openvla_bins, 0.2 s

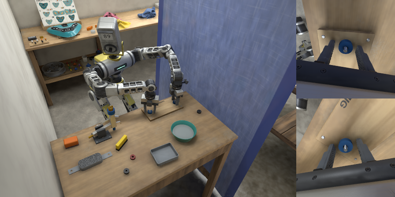R 12 83 1387, -1 77 64, 99 9 -10, 50. L 189 19 1465, 0 77 64, 36 60 -71, 50. Base. Camera 1801, 1 -77 -64

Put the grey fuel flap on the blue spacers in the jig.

128 121 122 128 128 128 116 128 121 122 128 128 128 116 128 128 128
